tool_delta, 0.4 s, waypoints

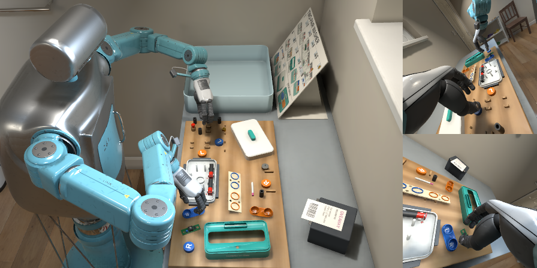R -77 973 745, 0 100 2, 78 1 -62, 29, tips 16 25 124, 24 68 126, 6 69 125. L -39 937 1090, -1 97 -25, -37 23 90, 30, tips 15 -24 124, 23 -69 125, 6 -69 125. Base. Camera 1067, -3 68 73, 100 5 0

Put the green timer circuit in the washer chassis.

R456517498499499561499t500501500i500500500m500499500 L500500500500500500501t500500500i500500499m500500500 B500500500
